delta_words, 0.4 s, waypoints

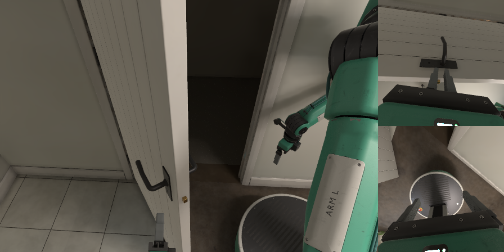R 431 1006 731, 0 100 0, 75 0 66, 110. L -87 718 303, -1 -8 100, 9 -99 -8, 15. Camera 1721, -1 74 67, 100 1 0

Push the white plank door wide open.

R right 0 tipaway 0 L right 88 down 36 away 11 tipaway 7 ccw 17 tipright 2 close 15
